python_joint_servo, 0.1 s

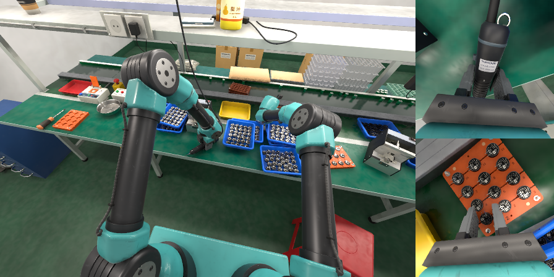R joints -1 70 68 -82 31 -91, 905 -216 37, 54 -23 -81, -39 -92 0, 30. L joints -10 51 113 -46 28 10, 599 134 24, -1 0 -100, -69 -72 0, 39. Camera 45 15 747, 63 13 -76, 20 -98 0
right.servo_j([-0.026, 1.220, 1.187, -1.439, 0.538, -1.589])
right.gripper.move(0.030)
left.servo_j([-0.179, 0.894, 1.968, -0.807, 0.490, 0.170])
left.gripper.move(0.039)

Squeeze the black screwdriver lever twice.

right.servo_j([-0.024, 1.228, 1.181, -1.441, 0.538, -1.588])
left.servo_j([-0.200, 0.855, 1.963, -0.741, 0.526, 0.116])
left.gripper.move(0.037)
